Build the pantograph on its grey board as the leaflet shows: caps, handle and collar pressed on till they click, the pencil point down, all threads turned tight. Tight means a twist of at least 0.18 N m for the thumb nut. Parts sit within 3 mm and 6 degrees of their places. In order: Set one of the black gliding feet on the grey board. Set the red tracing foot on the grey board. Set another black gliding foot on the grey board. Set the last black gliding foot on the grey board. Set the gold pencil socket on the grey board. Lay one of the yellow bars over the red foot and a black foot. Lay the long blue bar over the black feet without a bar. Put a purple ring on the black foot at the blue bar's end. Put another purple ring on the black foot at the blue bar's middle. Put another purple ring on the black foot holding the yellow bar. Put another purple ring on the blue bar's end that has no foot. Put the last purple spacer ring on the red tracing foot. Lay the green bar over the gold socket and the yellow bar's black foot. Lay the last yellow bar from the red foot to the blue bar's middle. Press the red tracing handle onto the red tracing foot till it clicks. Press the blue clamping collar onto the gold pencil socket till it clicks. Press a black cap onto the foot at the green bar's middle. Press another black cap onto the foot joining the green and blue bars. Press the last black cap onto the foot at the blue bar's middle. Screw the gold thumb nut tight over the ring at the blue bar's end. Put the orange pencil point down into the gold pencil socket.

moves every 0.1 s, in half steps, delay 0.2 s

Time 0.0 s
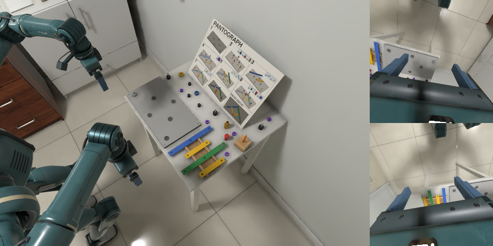C560 R452674309500600500439500579110e434606236 L412669394500600500439500579110e343628420

hold
R500494500 L500494500
R500482500e500482500 L500482500e500482500
R500466500e500464500 L500466500e500464500
R500454500e500456500 L500454500e500456500
R500448500e498456499 L500450500e501456498
R500454500e498458499 L500454500e501456498
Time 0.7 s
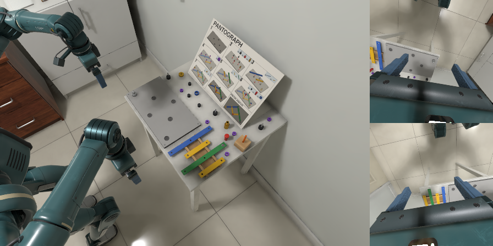C560 R452667309500600500439500579110e434600236 L412661394500600500439500579110e343621420

R500462500e500460500 L500460500e500460500
R500464500e502462501 L500464500e499462502
R500472500e504462502 L500472500e498464504
hold
hold
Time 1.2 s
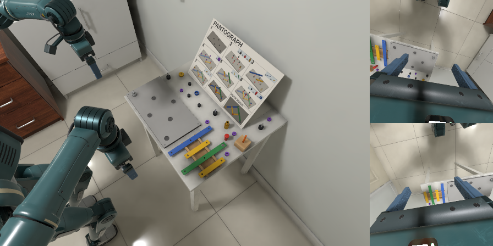C560 R452656309500600500439500579110e434589236 L413650394500600500439500579110e343610420

hold
hold
hold
R500498500
B505499500
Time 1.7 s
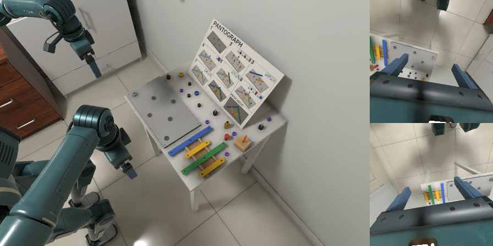C560 R452656308500600500439500579110e434588236 L412650394500600500439500579110e343610420

B514497499
B525494498
B534491497
B542489497
B549488496
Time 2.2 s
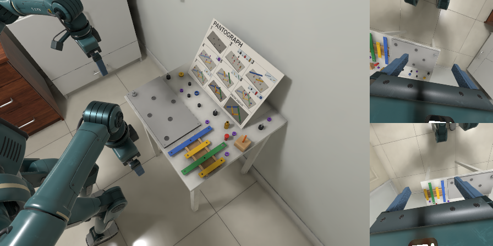C560 R461655312500600500439500579110e443588240 L422650397500600500439500579110e353610424

B554487496
B560485496
B562484495
B563484495
B563484495
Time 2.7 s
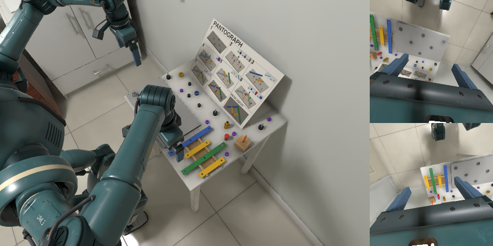C560 R491656323500600500440500580110e471588251 L453650409500600500440500580110e385610437

B562485495
B559486496
B553487496
B547488496
B540490497
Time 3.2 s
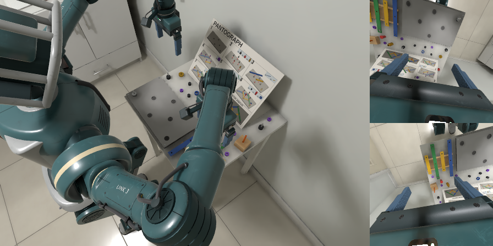C560 R523656334500600500442500581110e502588263 L487651421500600500442500581110e418610450

B531492498
B523494498
B513497499
hold
hold
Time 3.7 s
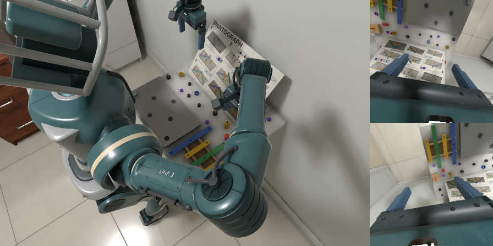C560 R538656339500600500442500582110e516588268 L503651426499600500443500582110e435610456

hold
hold
hold
hold
hold
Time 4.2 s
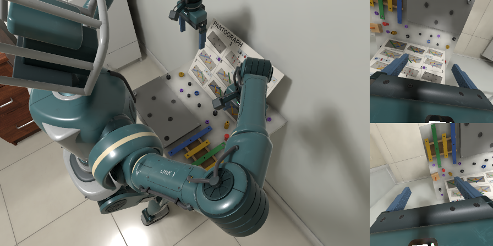C560 R537656339500600500442500582110e516588268 L502650426500600500443500582110e434610456

L486512507497484501500
L472526514493466501500
L456538522488450502500
L444546528487436505500
L438554532485428504500
L440554533485426504500e418528532
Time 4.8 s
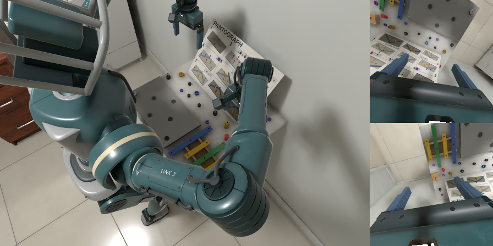C560 R538656339500600500442500582110e516588268 L495657430499600494421503561110e424615462

L440552533485426504500e415528526
L441552531485428504500e411528520
L440554533485428504500e411532514
L440552533485428504500
L442552534487428499500
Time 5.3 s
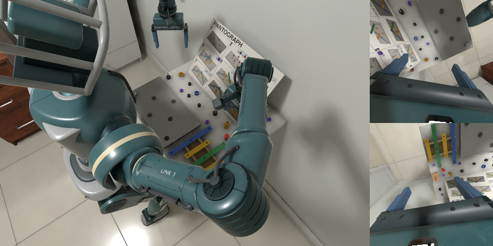C560 R538656339500600500442500582110e516588268 L478672439505598480400503494110e400623469

L444552534490426493500
L445554537491426490500
L444552539492428488500
L443552541493426486500
L443552541493428486500
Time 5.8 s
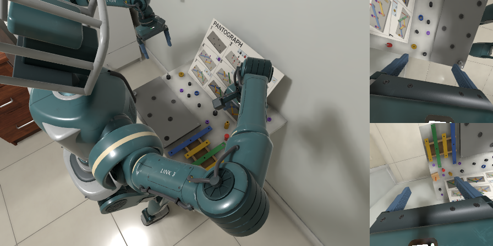C560 R538656339500600500442500582110e516588268 L462687448525595479429504430110e370634465

L443552541493428486500
L442552543494428489500
L447546538494434489500e437512449
Re500506500 L453540532494444489500e450512454
L468528523497462492500
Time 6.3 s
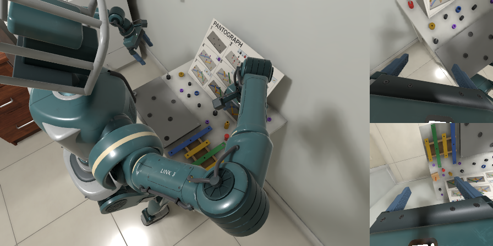C560 R538656339500600500442500582110e516589268 L447701460546589498491503400110e346638451

L484514513499478497500
L491508505500490500500
L497504503500496500500
hold
L499500502
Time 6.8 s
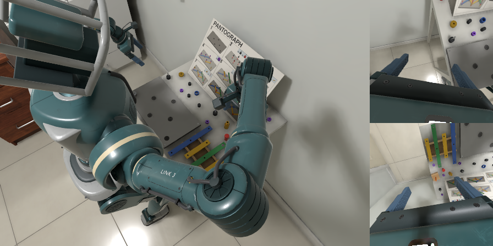C560 R538656339500600500442500582110e516589268 L440706464549587509517500402110e342639446

L499500502500500500500
L500500500
hold
R503500497500504500500
R510498491503510499500
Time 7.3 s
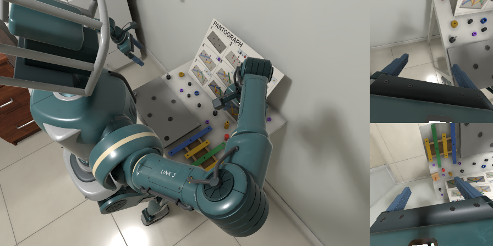C560 R538656339500600500442500582110e516589268 L440706464549587509518500402110e341639446

R520498480505520498500
R526498470506532496500e488506467
R535498460509542495500e483510458
R540500454512550497500e482522451
R542506448515558500500
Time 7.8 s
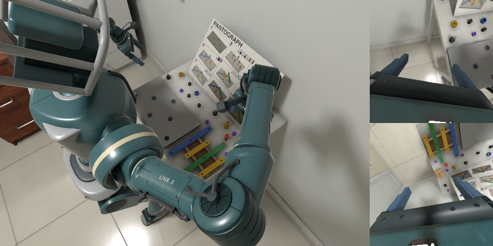C560 R544655333503600505464496593110e514591260 L440706464549587509518500402110e342638446

R542512444517564501500
R540522443520568504500
R535532450521570507500
R530542461521570511500
R525550474523570517500
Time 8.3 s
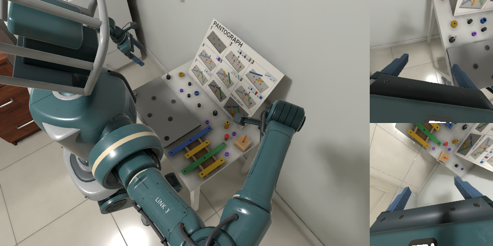C560 R555660318508598520525479594110e509606244 L440706464549587509518500402110e342638446

R519556491524566521500e501582472
R513562510523562523500e510592482
R507564529522558525500e518594495
R501560548519550526500
R494556563517544527500e532578522
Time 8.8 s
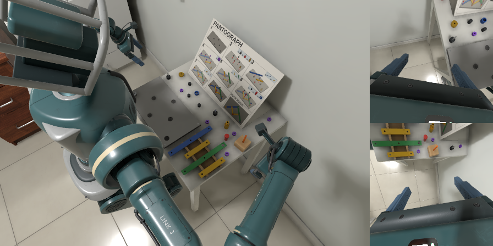C560 R559676317506593537579473555110e510630237 L440706464549587509518500402110e342638446

R490550572512538527500e536568533 Le498510499
R487538580509532524500e537558540
R484528582509526519500e536548544
R480524576506522516500e532534542
R481518570504518515500e530526541
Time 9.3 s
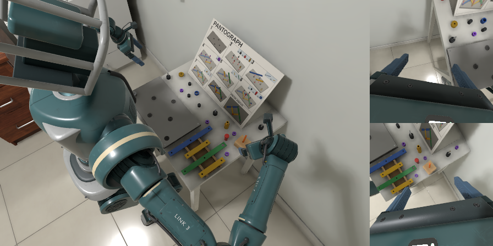C560 R556688338499588547597489522110e520648247 L440706464549587509518500402110e341639446

R482512562503512512500e526520540
R485508550501510507500e521514533
R488504538500508504500e516506524 L500500500
R491502525500504504500e512502518
R497500512501502503500
